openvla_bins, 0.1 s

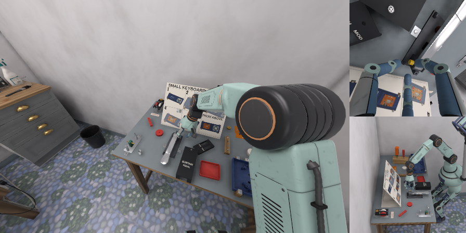R 52 106 709, -25 67 70, -91 -40 6, 35, tips 0 -25 146, 22 13 146, -22 13 146. Base. Camera 617, 0 -75 -66

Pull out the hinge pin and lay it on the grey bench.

126 133 133 128 128 128 55 128 128 128 128 128 128 128 128 128 128 128 128
